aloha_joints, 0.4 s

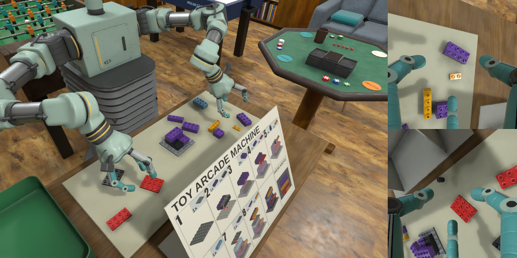R joints 95 57 -86 96 -118 76 -4, 624 -298 115, 53 24 -82, -75 -33 -58, 63, tips 0 -39 147, 34 20 147, -34 20 147. L joints 105 18 -105 86 -144 119 65, 612 162 101, 33 43 -84, 67 52 53, 88, tips 0 52 147, 45 -26 147, -44 -26 147. Torso joints 244. Base. Camera 957 -500 656, -45 56 -69, 75 66 5
[1.841, 0.306, -1.836, 1.495, -2.512, 2.081, 1.132, 0.62, 0.000, 0.052, 0.147, 0.045, -0.026, 0.147, -0.044, -0.026, 0.147, 1.653, 0.991, -1.492, 1.684, -2.060, 1.319, -0.064, 0.44, 0.000, -0.039, 0.147, 0.034, 0.020, 0.147, -0.034, 0.020, 0.147, 0.244, 0.000, 0.000, 0.000]

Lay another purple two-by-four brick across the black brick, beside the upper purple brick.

[1.853, 0.270, -1.927, 1.336, -2.497, 2.105, 1.323, 0.62, 0.000, 0.052, 0.147, 0.045, -0.025, 0.148, -0.045, -0.026, 0.147, 1.654, 0.990, -1.492, 1.683, -2.060, 1.320, -0.064, 0.45, 0.000, -0.040, 0.147, 0.035, 0.020, 0.147, -0.034, 0.020, 0.147, 0.244, 0.000, 0.000, 0.000]
